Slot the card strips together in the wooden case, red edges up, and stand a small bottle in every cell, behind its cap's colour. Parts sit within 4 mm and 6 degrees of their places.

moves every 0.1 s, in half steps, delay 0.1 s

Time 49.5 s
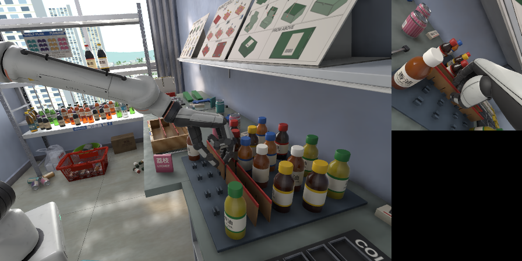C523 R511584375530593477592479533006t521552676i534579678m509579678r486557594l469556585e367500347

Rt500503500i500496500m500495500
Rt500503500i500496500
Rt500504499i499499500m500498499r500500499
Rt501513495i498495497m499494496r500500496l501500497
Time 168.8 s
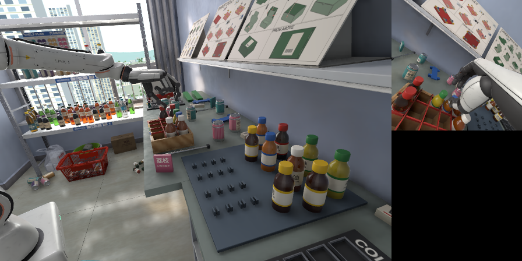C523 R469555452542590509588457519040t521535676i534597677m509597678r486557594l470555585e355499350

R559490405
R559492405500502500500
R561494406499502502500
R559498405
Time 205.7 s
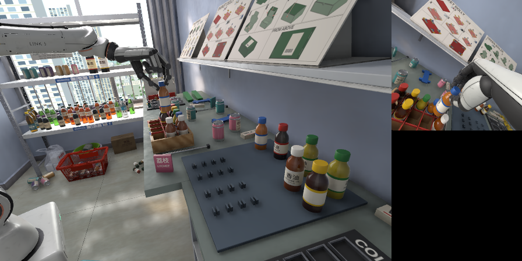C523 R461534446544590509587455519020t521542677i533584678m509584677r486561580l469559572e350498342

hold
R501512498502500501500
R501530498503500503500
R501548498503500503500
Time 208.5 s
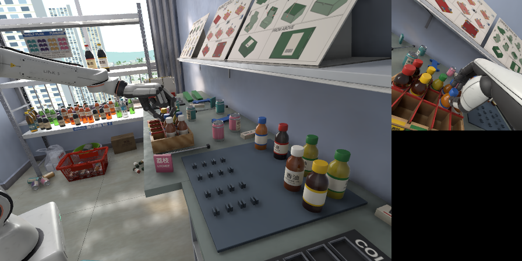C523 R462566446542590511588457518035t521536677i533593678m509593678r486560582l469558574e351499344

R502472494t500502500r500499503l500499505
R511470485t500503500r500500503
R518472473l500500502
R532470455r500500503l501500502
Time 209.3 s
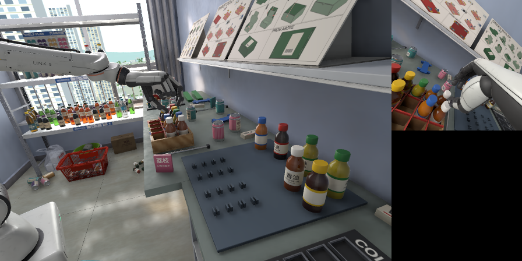C523 R473553432542590512588457519037t521537677i533595678m509595678r486558592l469556584e346499339

R564472418500498496500
R565476416
R565478416
R564478418500500496500
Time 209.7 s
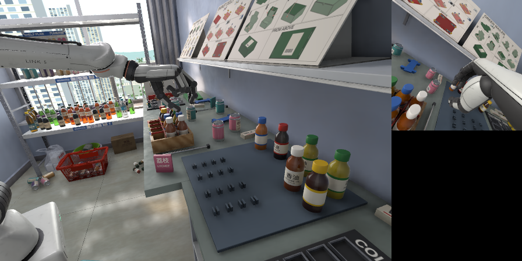C523 R488548414543590512587456520037t521537677i533595678m509595678r486557594l469556584e346499340

R567478417
R567480417500500496500
R565486416
R566490415500500496500
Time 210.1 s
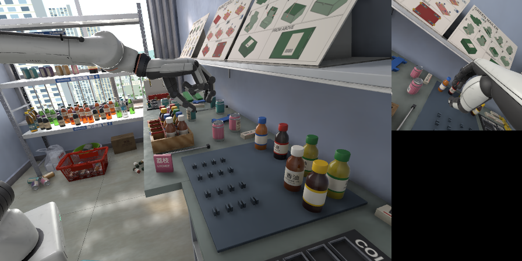C523 R502544397544589513586454521037t521537677i533595678m509595678r486557594l469556584e350498342

R567496415
R566508419500498496500
R566518419
R565530421500500496500
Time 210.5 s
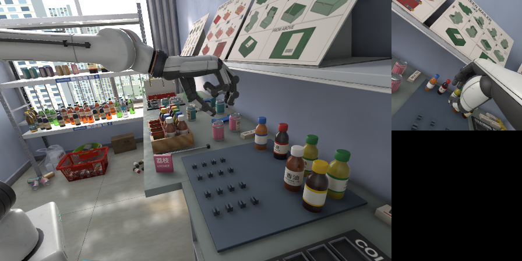C523 R517544379545588513585453522037t521537677i533595678m509595678r486557594l469556584e361499343

R563540426500500496500
R561548432500500496500
R559554436500500496500
R556556439
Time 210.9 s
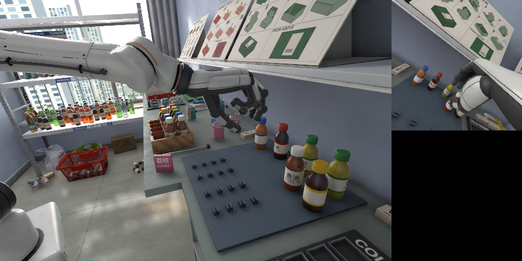C523 R532553363547587514584451523037t521537677i533595678m509595678r486557594l469556584e374502341

R551552445
R539540458
R526528474
R511512489
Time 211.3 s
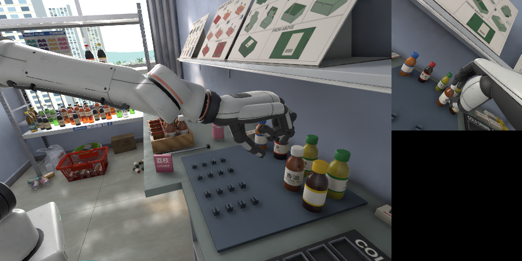C523 R542564352547587514584451522037t521537677i533595678m509595678r486557594l469556584e384506339

hold
hold
hold
hold
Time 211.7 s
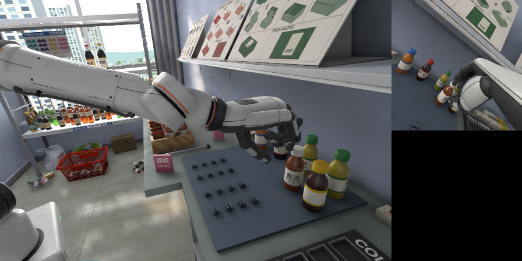C523 R543565351548587513584451522037t521537677i533595678m509595678r486557594l469556584e385506339

hold
R497498503
hold
R497496503
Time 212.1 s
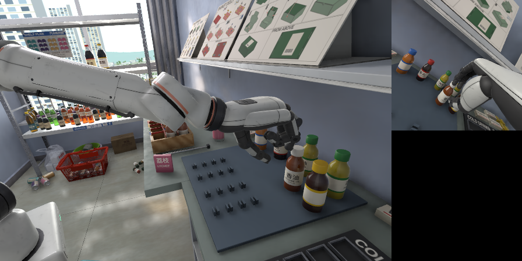C523 R543565351548587513584451522037t521537677i533595678m509595678r486557594l469556584e385506339

hold
hold
hold
R516500504t500499500i500502500m500502500
R536500508
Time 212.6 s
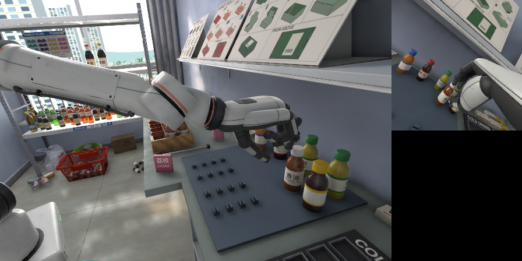C523 R543565351548587513584451522037t521537677i533595678m509595678r486557594l469556584e386506339

R550504510
R554502511
R547502511
R536504508
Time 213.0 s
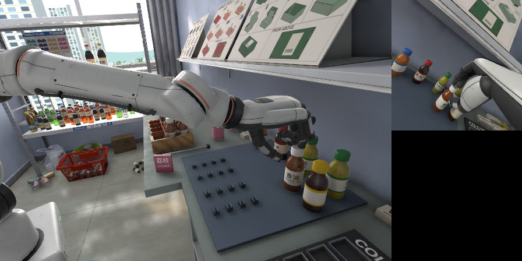C523 R554566354547587513584451523040t521536677i533597678m509597678r486557594l469556584e396512339

R517510505
R506516502
hold
R498500499
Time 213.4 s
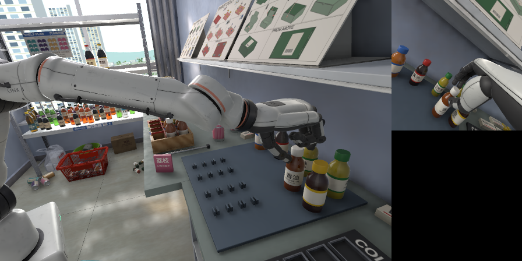C523 R558570355547587513584451522040t521536677i533597678m509597678r486557594l469556584e399513339

hold
hold
Rt500503500i500497500m500497500
Rt500506500i500495500m500495500
Ri500495500m500495500
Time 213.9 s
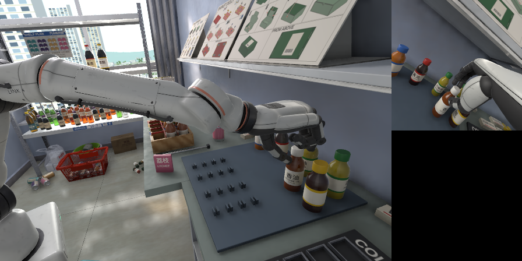C523 R558569355548587513584451522037t521538677i533595678m509596678r486557594l469556584e399513339

Rt500505500i500495500m500495500
Rt500499500i500495500m500495500
Ri500495500m500495500
Ri500494500m500495500
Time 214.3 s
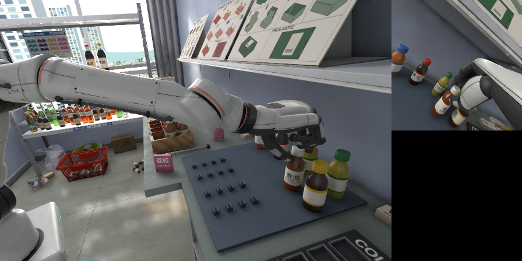C523 R558569355548587513584451522027t521540677i533589678m509589678r486557594l469556584e399513339

Ri500499500m500498500
Rt501509499i500498499m500498499r500500499l501500499
Rt501516496i499495498m500495497r500500496l501501496
Rt502520494i499491497m500492496
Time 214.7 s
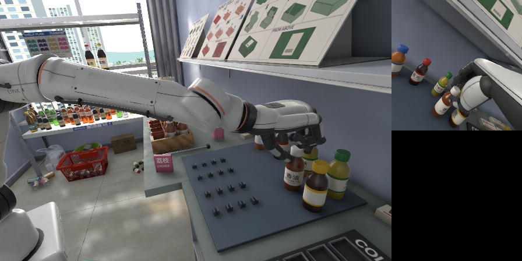C523 R558569355548587513584451522024t521542677i534587678m509587678r486557593l470556584e399513339

Rt501517495r500500496l501501496
Rt501517495i498490497m499490496r500500496l501501497
R497486501i498490497r500500496l500501497
R493476501r500501496l500501497
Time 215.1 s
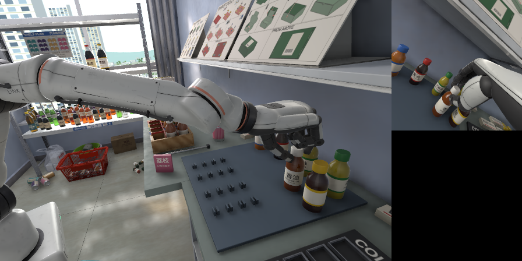C523 R558569355547587513584451522021t521544676i534586678m509586677r486557587l470557578e399513339

R476476501m500492497r499501496l500501497
R458484502
R440482508t502518495r499501496l500501497
R429474514
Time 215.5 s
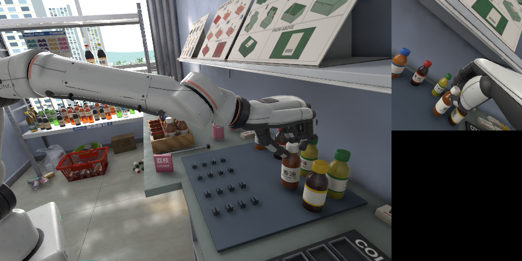C523 R552566355548587513584450522020t521543676i534586678m508585677r486558583l469559575e391509340

R420458525
R416446537499500502500r500502499l500500499
R414442547
R417442550498500504500
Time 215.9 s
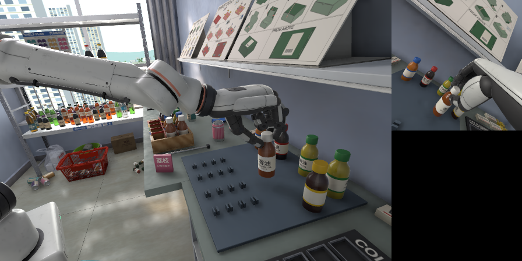C523 R535557361549586513584450522020t521543676i534586678m508585677r486560580l469559573e373502342

R417446554
R415450558498500506500
R416458561500502506500
R417464565
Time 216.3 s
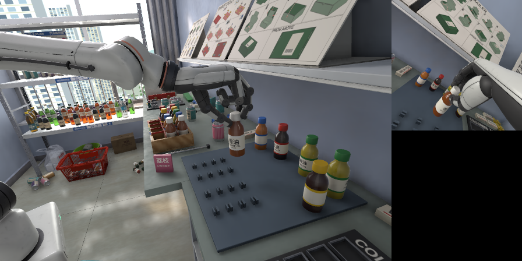C523 R517546373547587512585451521020t521543676i534586678m508585677r486560580l469559572e356499343

R415472569498500504500
R414476571498500504500
R416478571500502504500
R416478573500502504500
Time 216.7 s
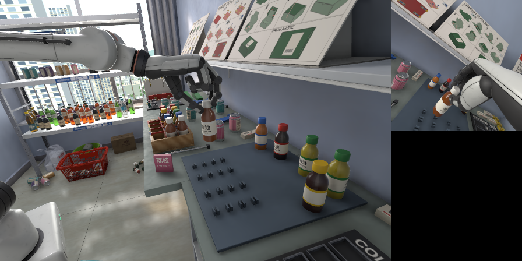C523 R499541388546588511585452520020t521543676i534586678m509585677r486560580l469559572e342499339

R416480573
R417482574498500504500
R417484574
R417484574500500504500
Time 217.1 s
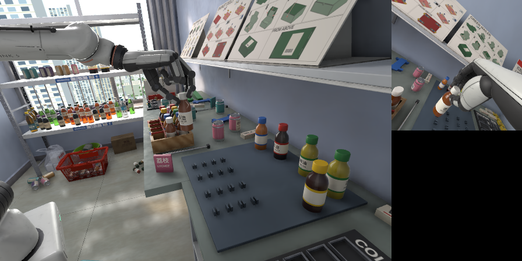C523 R481537404545589510586453520020t521543676i534586678m509585677r486560580l469559572e335500333

R417484574500500504500
R417484574500500504500
R420486573
R428488570
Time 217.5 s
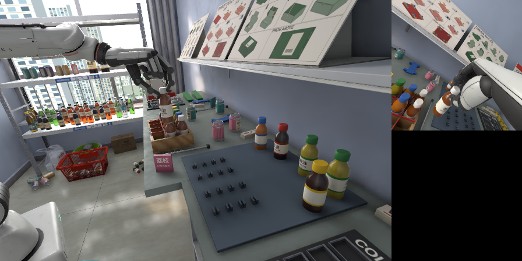C523 R463534419544589510587455519020t521543676i534586678m509585677r486560580l469559572e336501327

R445494555
R464500539
R483500521
hold
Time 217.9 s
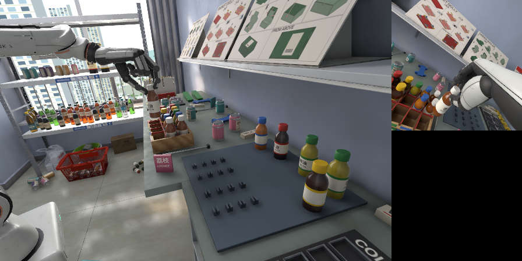C523 R452534430544589510587455519020t521543676i534586678m509585677r486560580l469559572e339501326

hold
hold
hold
hold
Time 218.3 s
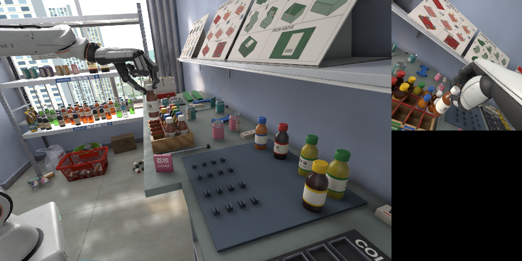C523 R452534430543590510588456519020t521543676i534586678m509585677r486560580l469559572e339500327

R502498496
hold
hold
R501498498
hold
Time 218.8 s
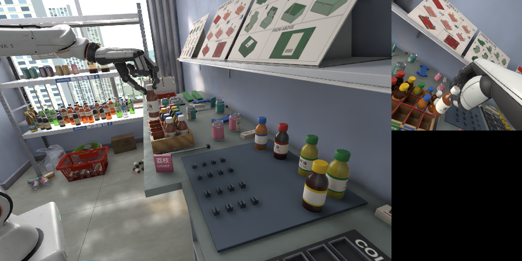C523 R452534430543590510588456519020t521543676i534586678m509585677r486560580l469559572e339501326

R501502498
R501514498
R501530498503500499500
R501546498505500498500
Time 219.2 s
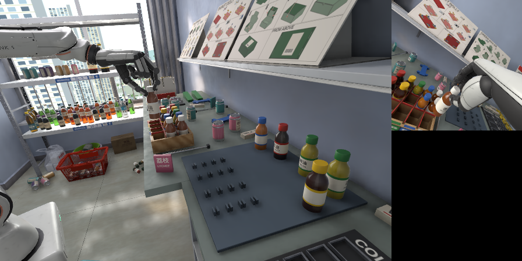C523 R453537430543589511587455519020t521543676i534586678m509585677r486560580l469559572e339501326

R500558500
R500562500
R500562500
R501552498
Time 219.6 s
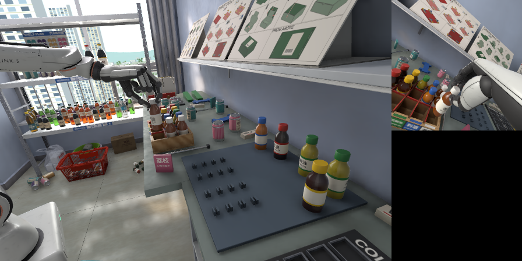C523 R453551430544589512587454519020t521543676i534586678m509585677r486560580l469559572e339501326

R501544498
R498546499
R498554499
R500554500
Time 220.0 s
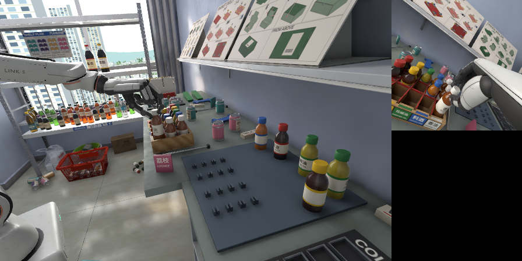C523 R453562430544589512587455518020t521543676i534586678m509585677r486560580l469559572e339500327

R501546498
R499532497
R499520497
R500508500
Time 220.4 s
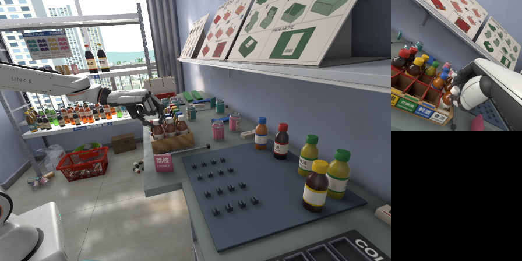C523 R453570430544589512587454518020t521544676i534586678m509585677r486560580l469559572e340500329

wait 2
R501504498t501513497i499493498m500495498r500501499
R501502498t500504499i500497499m500498499r500501500
Rt500499500i500501500m500501500r500499500
R501500498t500499500i500501500m500501500r500499500
R501492498t500498500i499502500m500502500
R501478498t500498500i500502500m500502500
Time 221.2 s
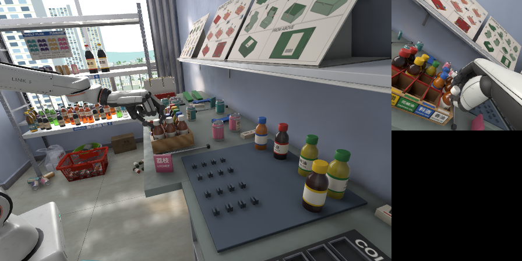C523 R453570430544589512587455518024t521542676i534588678m509587678r486560580l469559572e340500329

R500468500t500495500i500507500m500507500r500500502l500499502
R501466498t500493500i500508500m500509500r500499502
R503470493r500498508l501497507
R507468483t500499500r500498506l501499504
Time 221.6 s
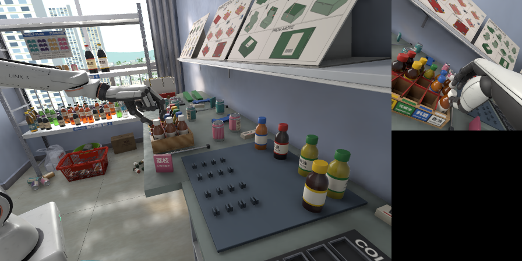C523 R453563430544589512587455518039t521535676i534595678m509595678r486559582l468558574e339500327

R517468470l501498507
R529470456r500500503l501499506
R547472439r500500503
R561470426501502498500r500500503
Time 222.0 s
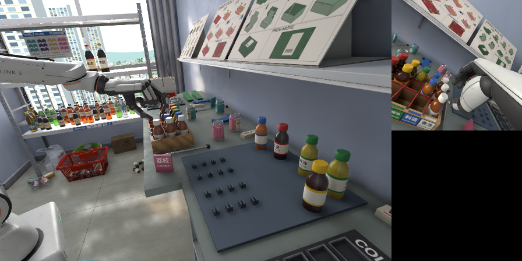C523 R458557423543589512587455519040t521535676i534597678m509597678r486558589l469555583e335501326

R566470419499502497500r500500503
R566472419r500500503
R566472419
R566472419
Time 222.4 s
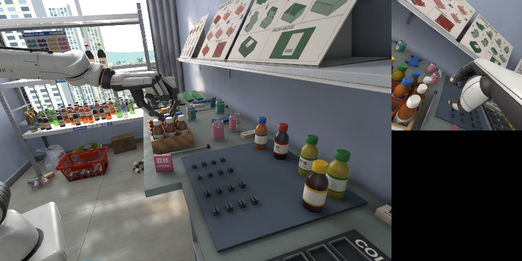C523 R472551406544589512587455519040t521535676i534597678m509597678r486557593l470556584e331501330

R567472417500504496500
R569476418
R569478418
R571480417499502497500
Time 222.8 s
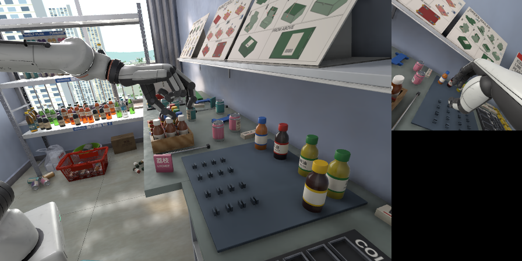C523 R487545389545589512587454518040t521535676i534597678m509597678r486557593l470556584e334500337

R570486419
R573494418500502496500
R574506420
R575514423
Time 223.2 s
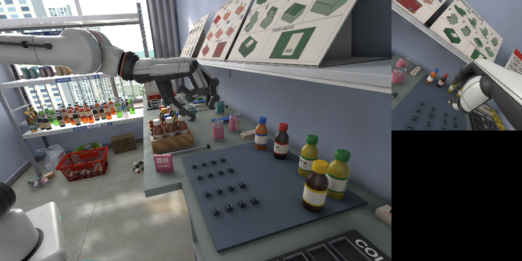C523 R503543371546588511586453517040t521535676i534597678m509597678r486557593l470556584e345499342

R576524427498504495500
R574532431
R574538436
R575542438
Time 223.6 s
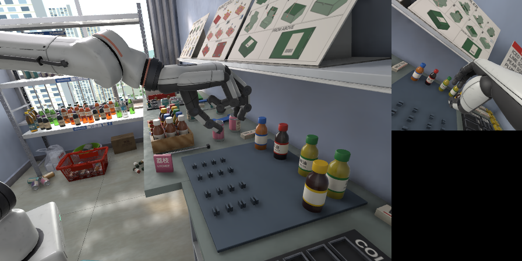C523 R520548355547588510586452516040t521535676i534597678m509597678r486557593l470556584e361499341

R575546438
R575546440500502496500
R570544445
R564542451
